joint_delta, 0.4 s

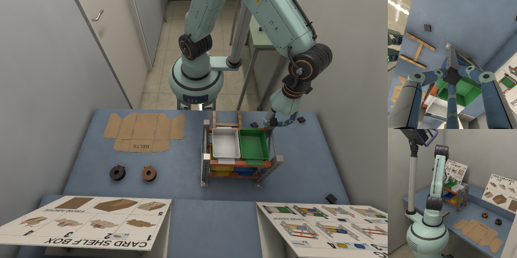R joints -40 14 98 -7 61 43, 361 299 286, 2 0 -100, 100 1 2, 27, tips 0 -19 145, 19 11 146, -21 12 146. Torso joints 249. Base. Camera 738 30 842, -52 -3 -86, -3 100 -2

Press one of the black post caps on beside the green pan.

R501505508499487501485t500513494i475491487m525491488
